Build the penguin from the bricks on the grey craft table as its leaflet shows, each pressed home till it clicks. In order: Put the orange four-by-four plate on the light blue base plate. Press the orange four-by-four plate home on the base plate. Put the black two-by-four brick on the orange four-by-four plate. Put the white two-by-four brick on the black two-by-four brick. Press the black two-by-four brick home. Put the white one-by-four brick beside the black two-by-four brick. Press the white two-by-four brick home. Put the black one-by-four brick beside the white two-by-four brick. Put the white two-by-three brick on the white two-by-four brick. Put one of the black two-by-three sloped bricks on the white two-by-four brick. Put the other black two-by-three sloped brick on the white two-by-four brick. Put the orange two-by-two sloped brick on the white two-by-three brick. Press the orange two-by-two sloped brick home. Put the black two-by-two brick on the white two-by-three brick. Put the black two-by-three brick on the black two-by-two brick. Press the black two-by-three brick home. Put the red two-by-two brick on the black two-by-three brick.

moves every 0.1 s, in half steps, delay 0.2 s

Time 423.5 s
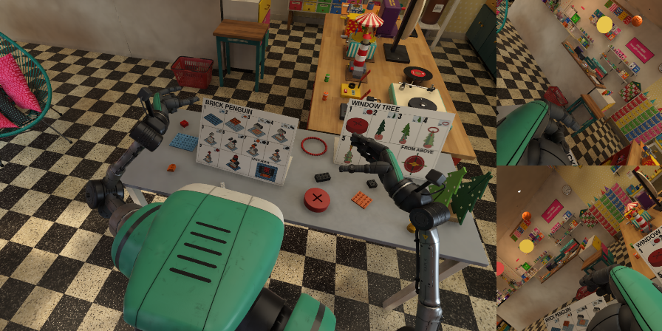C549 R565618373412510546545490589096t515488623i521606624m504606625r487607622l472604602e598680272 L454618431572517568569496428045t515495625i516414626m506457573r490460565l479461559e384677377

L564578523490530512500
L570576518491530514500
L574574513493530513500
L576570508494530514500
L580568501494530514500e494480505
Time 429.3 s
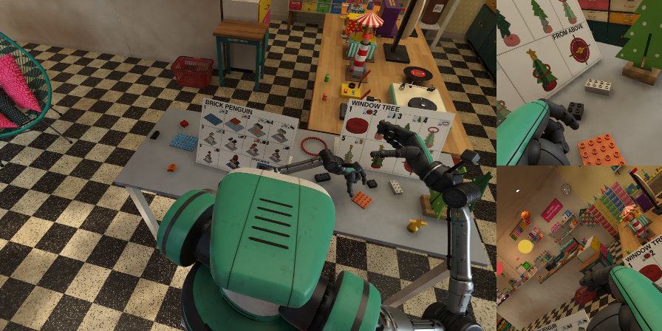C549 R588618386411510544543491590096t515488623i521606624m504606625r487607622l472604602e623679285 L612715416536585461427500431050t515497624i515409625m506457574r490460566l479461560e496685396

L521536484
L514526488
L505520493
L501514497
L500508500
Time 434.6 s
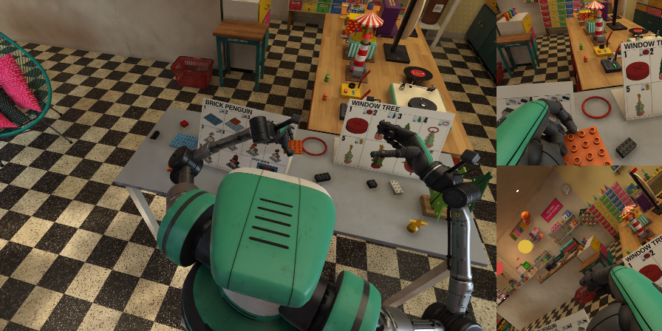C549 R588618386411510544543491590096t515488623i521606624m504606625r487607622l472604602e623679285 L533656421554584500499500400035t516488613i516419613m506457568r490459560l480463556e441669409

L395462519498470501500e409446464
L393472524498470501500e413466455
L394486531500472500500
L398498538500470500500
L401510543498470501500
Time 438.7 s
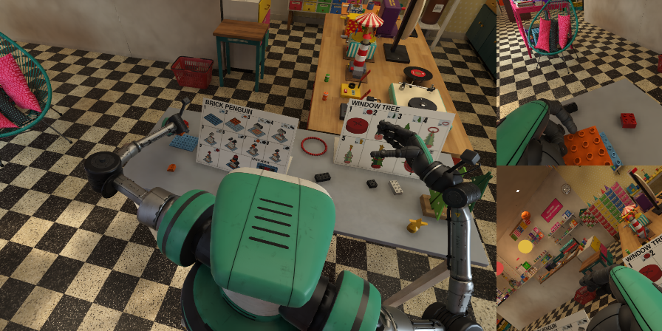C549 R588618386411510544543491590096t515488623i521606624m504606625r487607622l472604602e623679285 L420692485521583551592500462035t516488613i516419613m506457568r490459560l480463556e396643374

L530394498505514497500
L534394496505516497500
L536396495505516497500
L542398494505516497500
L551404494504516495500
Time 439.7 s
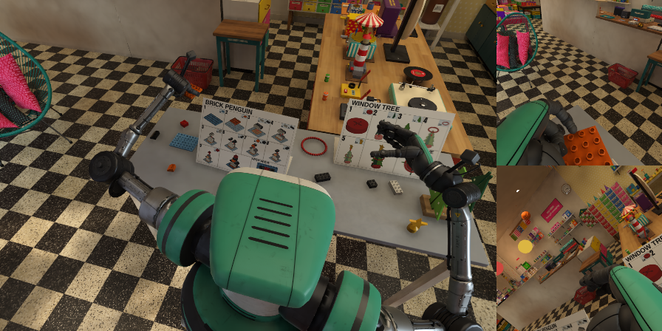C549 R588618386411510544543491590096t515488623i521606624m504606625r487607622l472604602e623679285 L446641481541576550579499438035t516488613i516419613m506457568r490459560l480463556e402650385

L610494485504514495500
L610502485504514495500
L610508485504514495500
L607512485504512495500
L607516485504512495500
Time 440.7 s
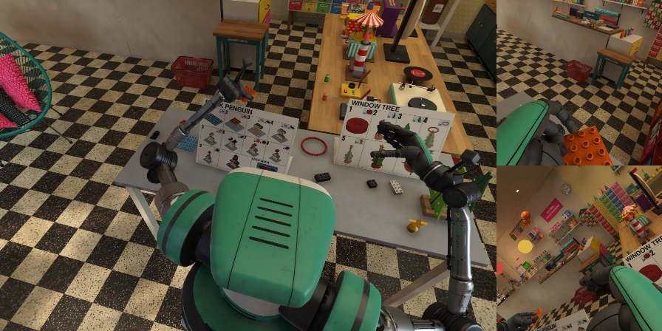C549 R588618386411510544543491590096t515488623i521606624m504606625r487607622l472604602e623679285 L499643474555570545564500423035t516488613i516419613m506457568r490459560l480463556e427661405

hold
hold
hold
L488484504500498500500
L474472507
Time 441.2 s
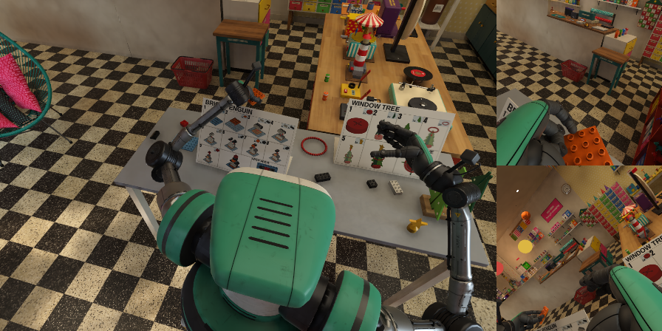C549 R588618386411510544543491590096t515488623i521606624m504606625r487607622l472604602e623679285 L503644473556570545562500422035t516488613i516419613m506457568r490459560l480463556e429662406

L449470511498496501500
L425478517496494502500
L406486522497492504500
L398492526497490504500
L396496525497490504500e445484463
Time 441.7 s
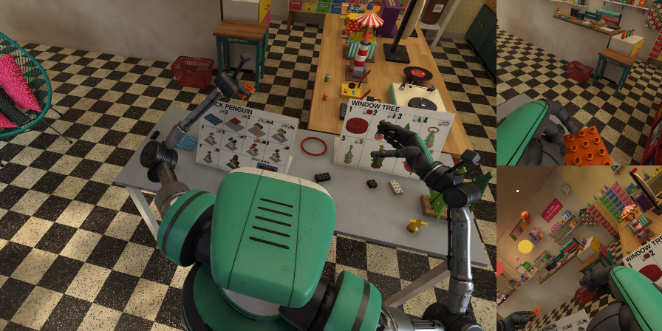C549 R588618386411510544543491590096t515488623i521606624m504606625r487607622l472604602e623679285 L488638477553571546566500425035t516488613i516419613m506457568r490459560l480463556e422659403

L396498525497488504500e449480463
L396498525497488504500e454482463
L396498525496488505500e463482468
L396500525496486505500
L397500527496486505500
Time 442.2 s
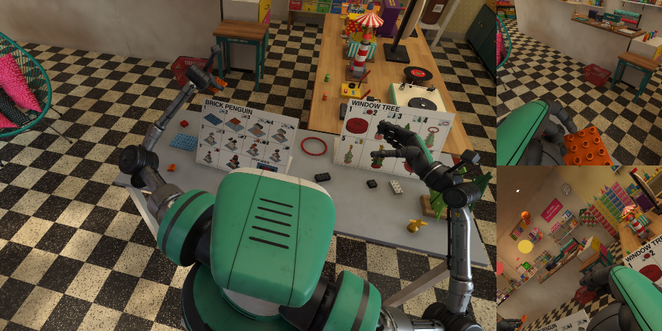C549 R588618386411510544543491590096t515488623i521606624m504606625r487607622l472604602e623680285 L461638484546574549573500432035t516488613i516419613m506457568r490459560l480463556e410655394

L398506526496486505500
L400512525496484505500
L402526524496484505500
L407542521496486505500
L422562518495486503500
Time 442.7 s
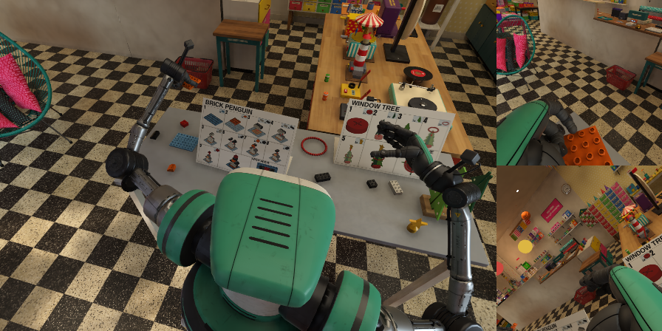C549 R588618386411510544543491590096t515488623i521606624m504606625r487607622l472604602e623679285 L434641491537578551581500442035t516488613i516419613m506457568r490459560l480463556e405652388

L439580514495484503500
L459594508495484503500
L475600504496486505500
L488604502495486503500
L496606500495486503500
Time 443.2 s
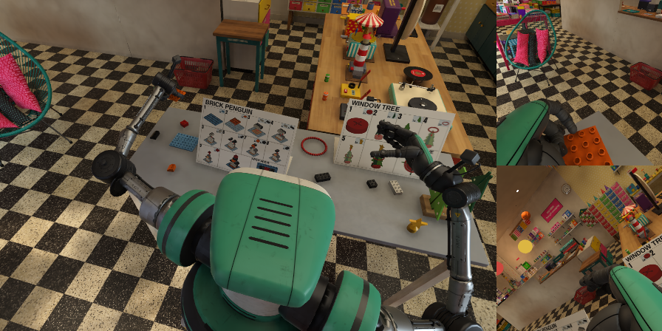C549 R588618386411510544543491590096t515488623i521606624m504606625r487607622l472604602e623680285 L419662494528581551588500452035t516488613i516419613m506457568r490459560l480463556e399648381

L502608499495488503500
L502606499495488503500
L504606498495488503500
L504606498496490502500
L502606499496490502500
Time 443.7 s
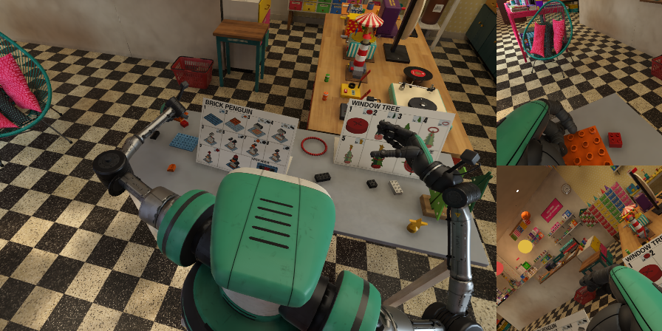C549 R588618386411510544543491590096t515488623i521606624m504606625r487607622l472604602e623679285 L419690495520584550593500463035t516488613i516419613m506457568r490459560l480463556e400650382

L502604499496492500500
L501596497496492500500
L499584498498494501500
L499562498
L502542499
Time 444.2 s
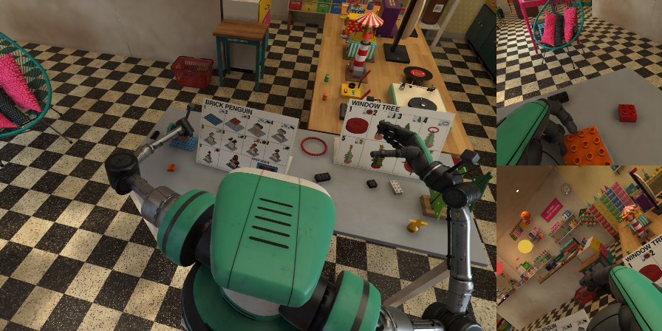C549 R588618386411510544543491590096t515488623i521606624m504606625r487607622l472604602e623679285 L419716495516586549595500470035t516488613i516419613m506457568r490459560l480463556e403657386

L502520499
hold
hold
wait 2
L498500501498500501500
L496502502496500502500
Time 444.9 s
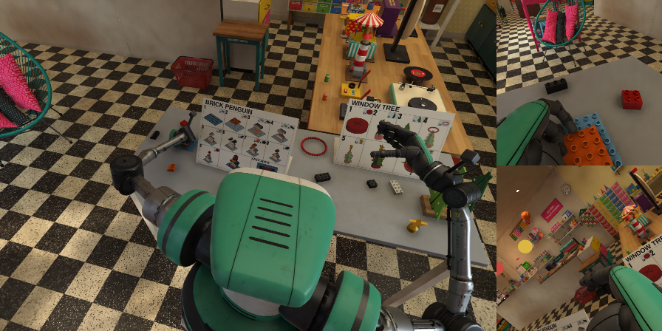C549 R588618386411510544543491590096t515488623i521606624m504606625r487607622l472604602e623679285 L419722495516586549595500470035t516488613i516419613m506457568r490459560l480463556e404660387

L498504501
hold
L500504500
L500504500
L500506500
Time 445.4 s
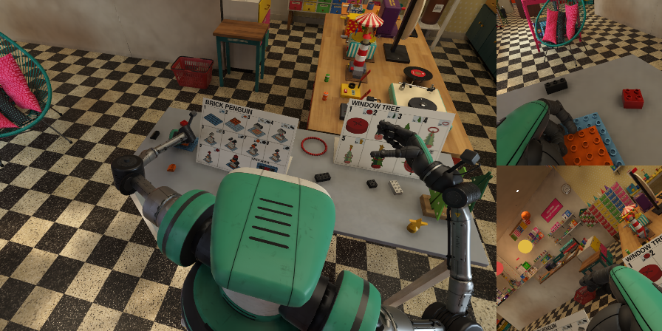C549 R588618386411510544543491590096t515488623i521606624m504606625r487607622l472604602e623679285 L418723495515586548595500470035t516488613i516419613m506457568r490459560l480463556e405660388

L500506500
L500506500
hold
L500506500
hold
Lt500495499i500505499l500501500
L500504500t500498500i500502500l499500500
L498502501t500501501i500500501l500499500
L499498498t500501503i500498503l501499500
L500494500t500502504i500497504l501500500
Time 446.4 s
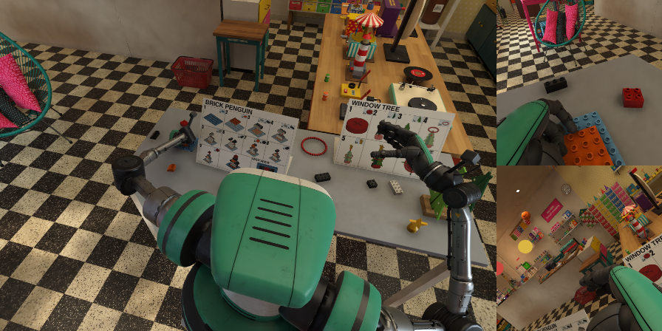C549 R588618386411510544543491590096t515488623i521606624m504606625r487607622l472604602e623680285 L418724495515586548595500470035t516488612i516419613m506457568r490459560l479463556e405661388

L500490500t500503505i500497505
L500486500t500505507i500495508m500500501r500500501l500500501
L500482500t498506508i499495508m500500504r500500502l500499502
L500480500t499503505i499496505m500500505r500500503l500499503
L507476496499500494500t500502502m500500504
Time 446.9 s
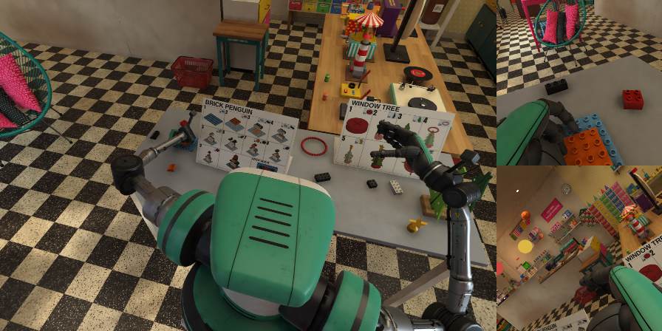C549 R588618386411510544543491590096t515488623i521606624m504606625r487607622l472604602e623679285 L418721495515586548595500470044t516493620i516413623m506457568r490459561l479462556e404660388

L517476493496500488500m500500503r500500502
L529482487494500485500r500500502l500499501
L538492482495500482500t500501500
L535502484496500484500
L526510489495500487500r500501501
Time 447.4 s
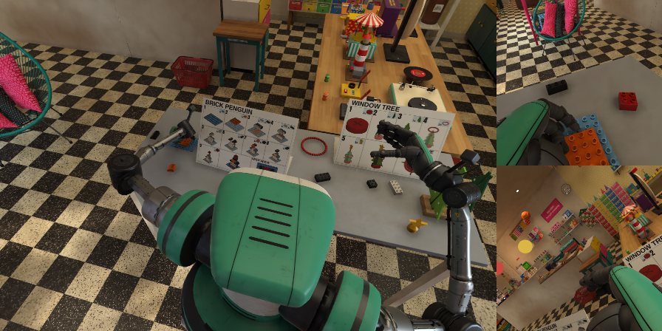C549 R588618386411510544543491590096t515488623i521606624m504606625r487607622l472604602e623679285 L423717493522586546595491470048t516496624i515410626m506457574r490459564l479461559e403657386

L512516494498500492500
L504518498
L500520500
L502526499i500498499
L502534499
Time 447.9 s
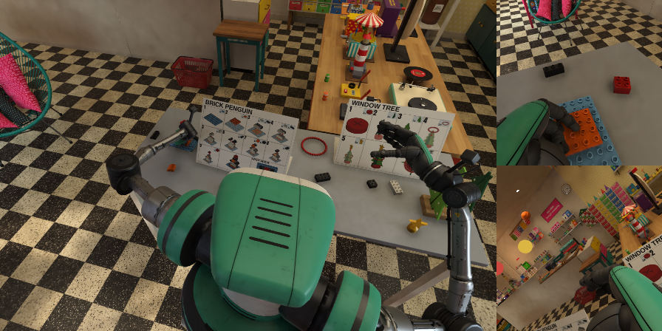C549 R588618386411510544543491590096t515488623i521606624m504606625r487607622l472604602e623679285 L428719491529585545594484471048t515497624i515411626m506457574r490460566l479461559e403657386

L503540501
L503546501i497497500
L503550501
L504552503i496495501
hold
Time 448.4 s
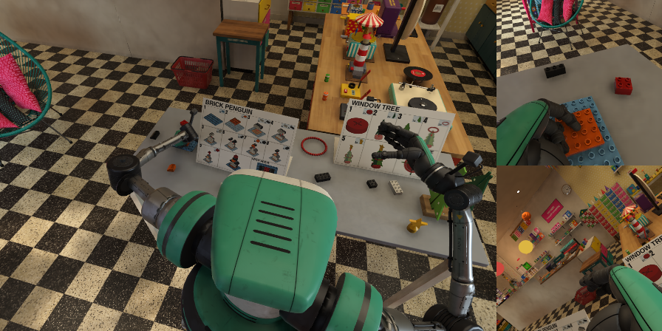C549 R589618385411510544543490590096t515488623i521606624m504606625r487607622l472604602e623679285 L427720490526584548595487471047t515497624i518412625m506457574r490460566l479461559e403658386

Li495493500
Li495493500
hold
L502556504i494492499
L502562504
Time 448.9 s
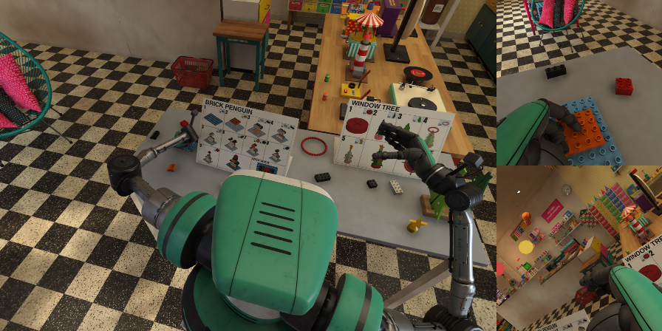C549 R589618385411510544543490590096t515488623i521606624m504606625r487607622l472604602e623680285 L427720490525584548595489471047t515497624i518413626m506457574r490460566l479461559e403658387

L502564504i493491498
Li493490498
Li492490498
hold
Li491489498
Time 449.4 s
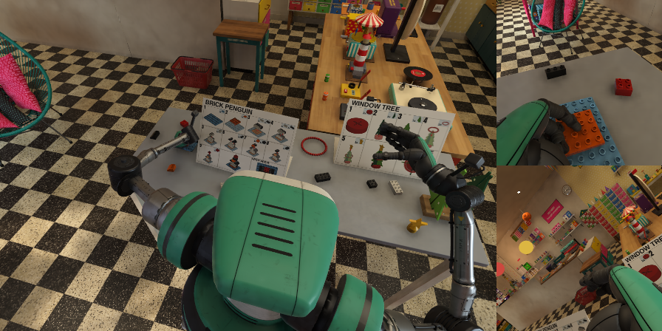C549 R589618384411510544543490590096t515488623i521606624m504606625r487607622l472604602e623680285 L427720490524584549595490471048t515497624i518412625m506457574r490460566l479461559e403658387

L502564504i491489498
Li490489498
Li489489498
hold
L499564503i489489498
Li489488497
L499560503i489488497
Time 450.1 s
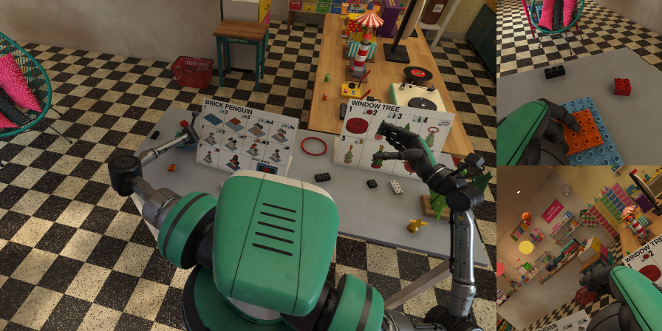C549 R589618384411510544543490590096t515488623i521606624m504606625r487607622l472604602e623680285 L428720490524583550595490470048t515497624i516411626m506457574r490460566l479461559e404658387

L499540503
L497512504i489488496
L495478503
L494450501
L498448501i499502500
L501474497i503509502
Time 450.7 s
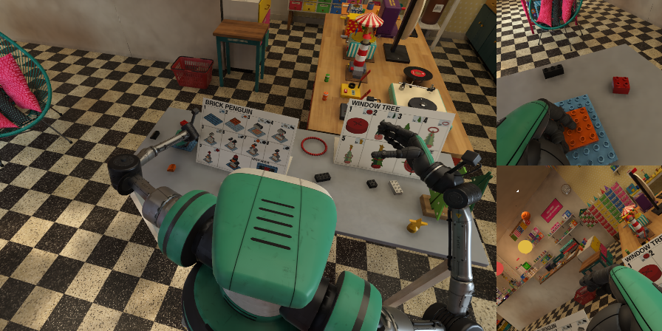C549 R588618387411511544543491590096t515488623i521606624m504606625r487607622l472604602e623680286 L428717491527585545594486470054t515497624i511399624m506457574r490460566l479461559e402656386

Li504510502
hold
Li502503500
hold
hold
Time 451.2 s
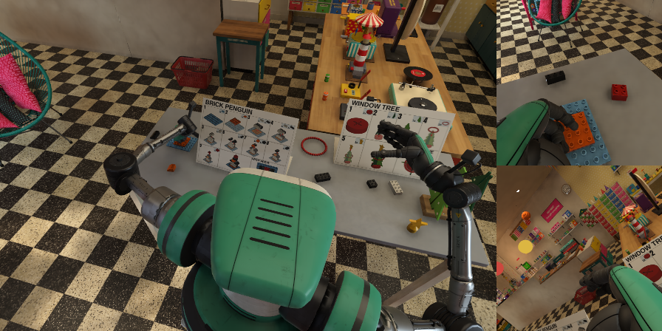C549 R588618386411510544543491590096t515488623i521606624m504606625r487607622l472604602e623679285 L428712491529585544594483470049t515497624i514409625m506457574r490460566l479461559e402655386

L499502498
hold
hold
hold
hold
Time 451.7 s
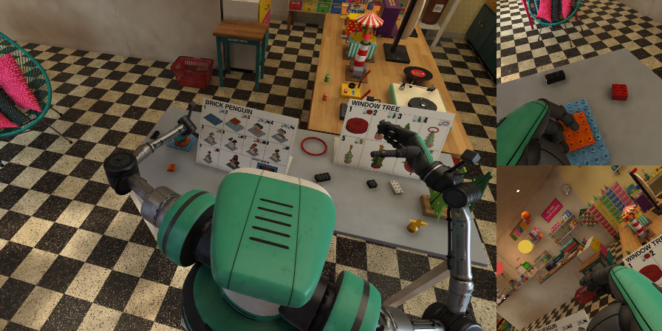C549 R588618386411510544543491590096t515488623i521606624m504606625r487607622l472604602e623679285 L428712491529585544594483470049t516497624i515410625m506457574r490460566l479461559e402655385

Li500499500
Lt500504500i500495500
Lt500509500i500490500
Lt499513499i500487499
Lt499511499i500490499
Lt500507499
hold
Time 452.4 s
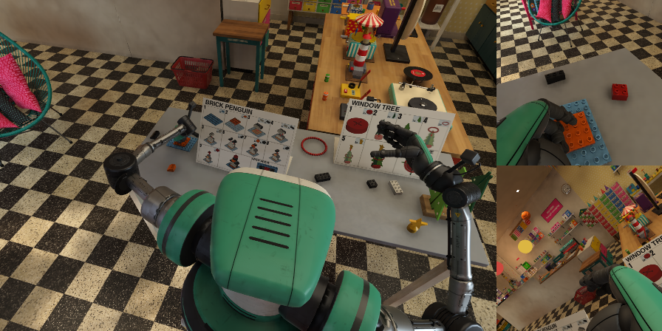C549 R588618386411510544543491590096t515488623i521606624m504606625r487607622l472604602e623679285 L428712491529585544594483470069t515510624i515395624m506457574r490460566l479461559e402655385

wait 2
L487486500t500495501i500505501
L470468502t500490501i500511501
L450448504t500491501i500510501
L441434504t500493500i500501499
L443418503500504500500t500497500i500499499e484478479
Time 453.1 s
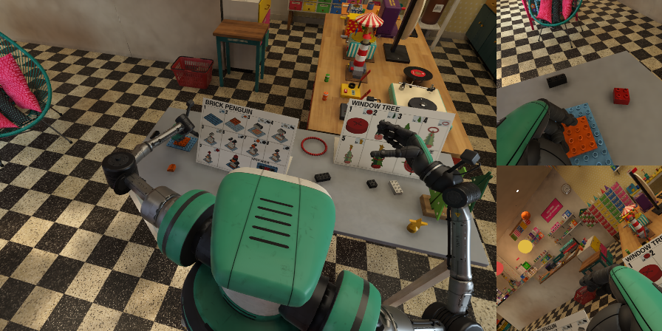C549 R588618386411510544543491590096t515488623i521606624m504606625r487607622l472604602e623679285 L424708491529585544594483470059t515505624i515405626m506457574r490460566l479461559e401652384

L455408501501506502500t500492501i500506501m500499499e489480479
L494406492503510501500t500498500i500503500m500499500e490480481
L533420481503512501500
L570438470504512500500m500500501
L591464462503514501500
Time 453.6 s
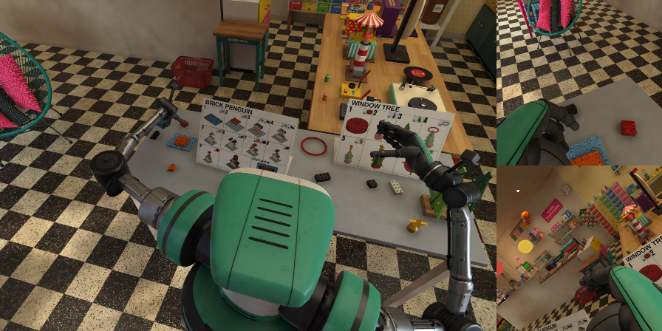C549 R588618386411510544543491590096t515488623i521606624m504606625r487607622l472604602e623680286 L415687490531584544592484465050t515497625i515409626m506456574r490460566l479461559e398646378

L601480456503516501500
L603488455504516500500
L603492455504516500500
L605494454504518500500
L603496455504520500500
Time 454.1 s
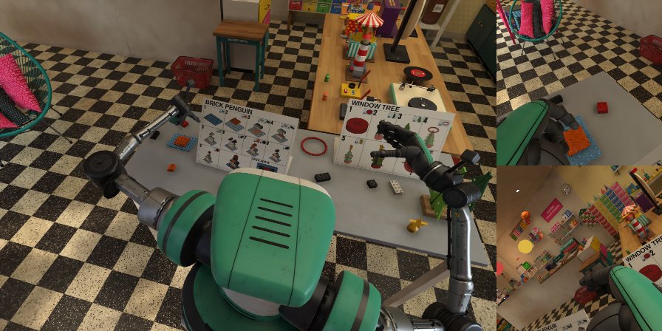C549 R588618386411510544543491590096t515488623i521606624m504606625r487607622l472604602e623680286 L439679480536583543587487453052t515499624i515408625m506456574r490460566l479461559e397644377

L603496455504520500500
L603496455504520498500
L603494455504520498500
L603494455506520499500
L603494455506520499500
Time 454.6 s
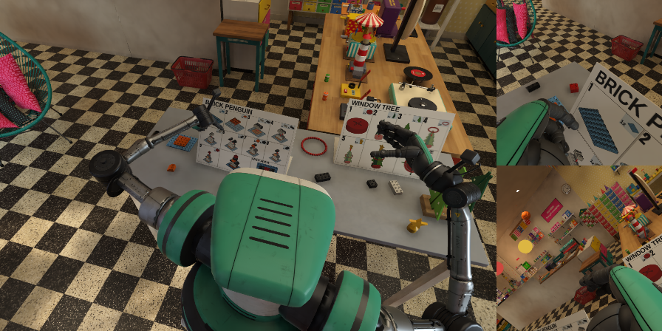C549 R588618386411510544543491590096t515488623i521606624m504606625r487607622l472604602e623680286 L466678468542581539578489439052t515499624i515408625m506456574r490460566l479461559e400649382

L601494456505520497500
L601494456505522497500e541540544
L603496455506522499500e549540547
L603494455506520499500e560540550
L603496455505520497500
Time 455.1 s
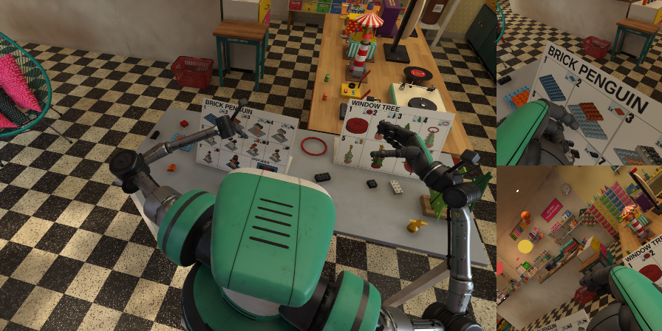C549 R588618386411510544543491590096t515488623i521606624m504606625r487607622l472604602e623679285 L493676456550579535565492425052t515499624i515408625m506456574r490460566l479461559e410660394

L602496458505520497500
L601496456505520497500
L603494455505520497500
L603494455505520497500e583522533
L603494455504518498500e586516530
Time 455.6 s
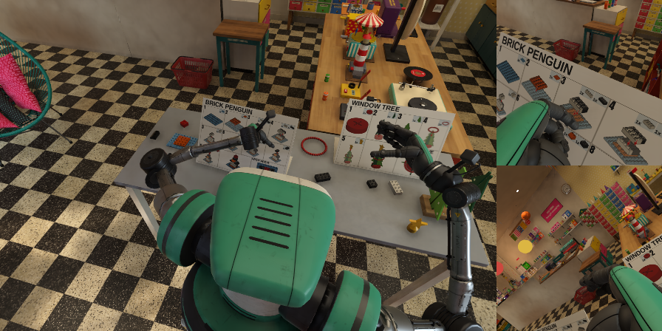C549 R588618386411510544543491590096t515488623i521606624m504606625r487607622l472604602e623679285 L521675444557577529551495414052t515499624i515408625m506456574r490460566l479461559e430670405

L600494454504518498500e587512524
L602494453504518495500e588510517
L601494456504516495500e590508512
L601496456503514496500e591504506
L601500456504514498500e589502501
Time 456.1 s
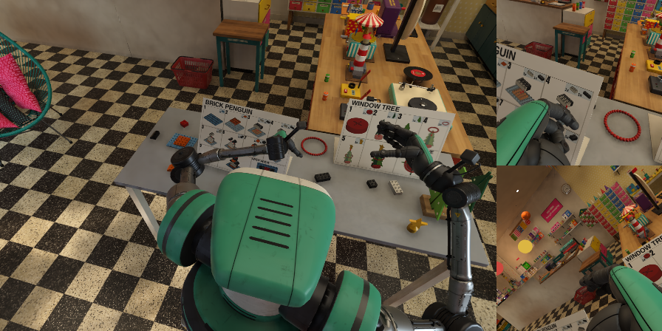C549 R588618386411510544543491590096t515488623i521606624m504606625r487607622l472604602e623679285 L548674432563575522536498407052t515499624i515408625m506456574r490460566l479461559e453673411

L602506458504514498500e586502496
L596524468503512496500e571508490
L581544482503512496500
L540570508
L499592532501504497500
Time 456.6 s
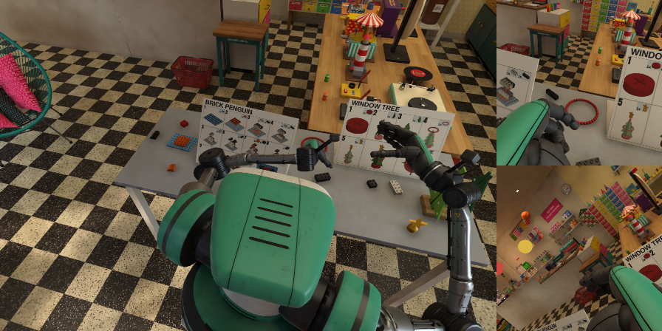C549 R588618386411510544543491590096t515488623i521606624m504606625r487607622l472604602e623679285 L574677422566573517525500403052t515499624i515408625m506456574r490460566l479461559e474675409

L476602544e444538496
L472600546e445530495
L477592542e455526492
L480578535
L484560526
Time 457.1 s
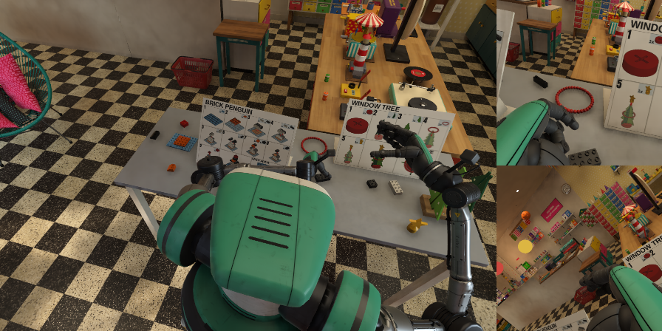C549 R588618386411510544543491590096t515488623i521606624m504606625r487607622l472604602e623679285 L574701431567572515522500402052t515499624i515408625m506456574r490460566l479461559e463684407

L489542517
L494522510
hold
hold
hold
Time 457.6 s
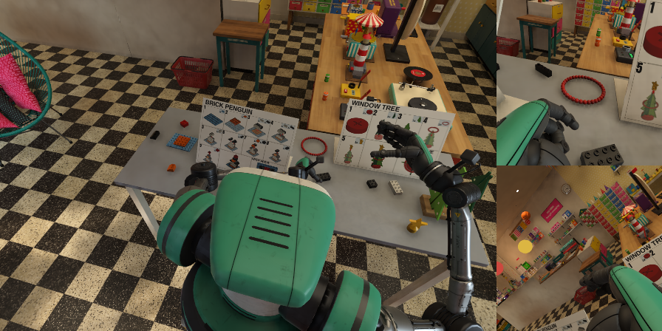C549 R588618386411510544543491590096t515488623i521606624m504606625r487607622l472604602e623679285 L571712436567572516522500402052t515499624i515408625m506456574r490460566l479461559e460687406

hold
hold
L502496499
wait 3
L508510503t500494500i500505500
L517522507
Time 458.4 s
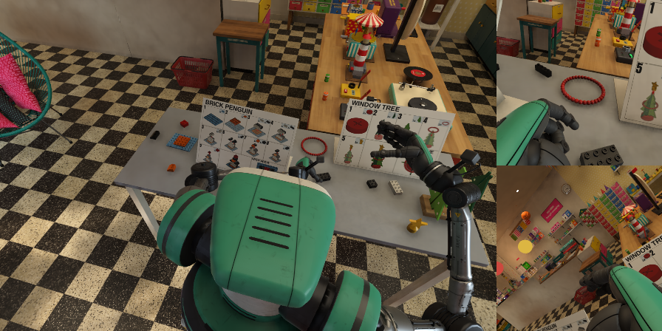C549 R588618386411510544543491590096t515488623i521606624m504606625r487607622l472604602e623679285 L571712436567572516522500403052t515499624i515408625m506456574r490460566l479461559e460687406

L528534510t500494500i500505500
L532538513501498502500t500495500i500505500
L529538512t500495500i500505500e533506494
L523530510500498500500t500495500i500505500
L517520507t500495500i500505500
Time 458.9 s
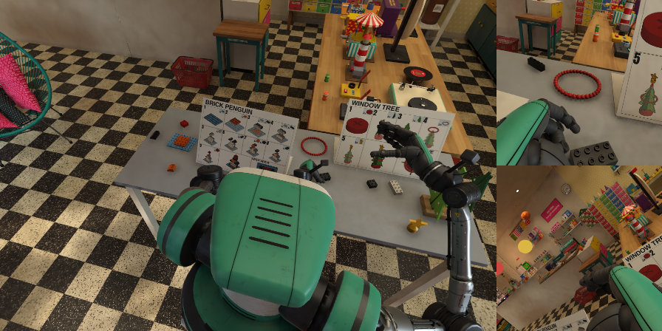C549 R588618386411510544543491590096t515488623i521606624m504606625r487607622l472604602e623679285 L578720439567573516523501403039t515490624i515416625m506456574r490460566l479461559e467689404

L511514503i500505500
L505506502t500497500i500505500
Lt500497500i500505500
Lt500496500i500505500
Lt500496500i500505500
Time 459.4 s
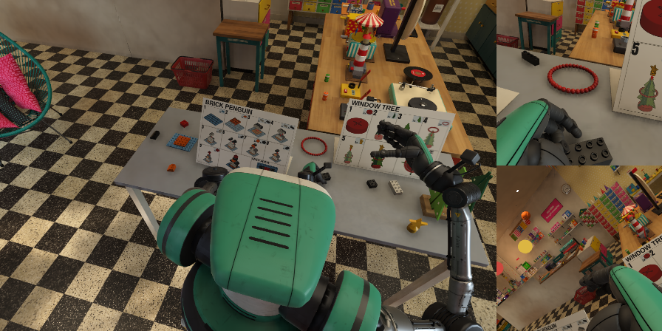C549 R588618386411510544543491590096t515488623i521606624m504606625r487607622l472604602e623679285 L580724440567573516523500403030t515485624i515424625m506456574r490460566l479461559e470690403

Lt500496500i500505500
Lt500496500i500505500
Lt500496500i500505500
Lt500496500i500505500
Lt500496500i500505500
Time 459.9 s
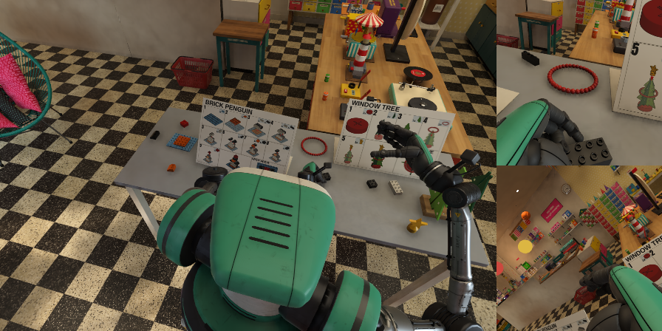C549 R588618386411510544543491590096t515488623i521606624m504606625r487607622l472604602e623679285 L580724440567573516523500403020t515479624i515431625m506456574r490460566l479461559e470690403

Lt500496500i500503500
Lt500489498i501511497m500500499r500500499l500500499
Lt502477493i504523491m500500497r500500497l500500498
Lt503467488i506532485l500500497
Lt503468488i505531486m500500497r500500497
Lt503467488i505531486m500500497r500500497l501499498
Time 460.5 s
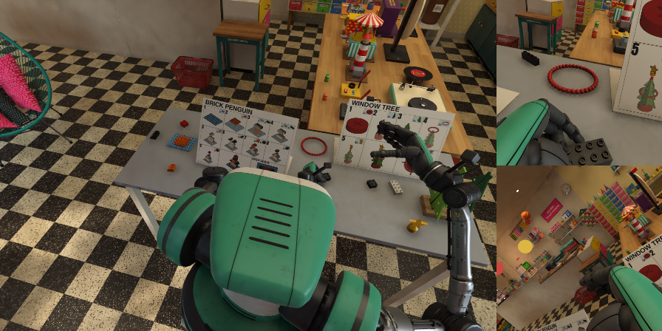C549 R588618386411510544543491590096t515488623i521606624m504606625r487607622l472604602e623679285 L580724440567573516523500403015t515476624i516435625m506456572r490460564l479461558e470690403

Lm500500497l501499498
Lr500500498l502502500
hold
Lm500500499
hold
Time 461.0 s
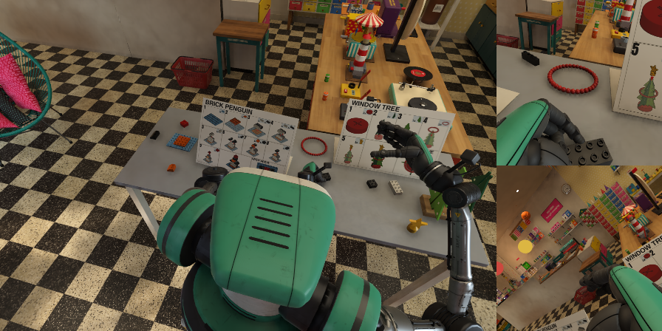C549 R588618386411510544543491590096t515488623i521606624m504606625r487607622l472604602e623679285 L580724440567573516523500403015t515475624i516435625m507456568r491460560l480462556e470690403

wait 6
Rm500499500
Ri498500500m500485500r500492501l500499501
Ri496500500m500453485r500462496l502480507
Ri495500500m501445465r502437471l505448498
Rm502459453r502448450l507438471
Ri498500500m502483465r502475452l505460452
Rr501496474l502487463
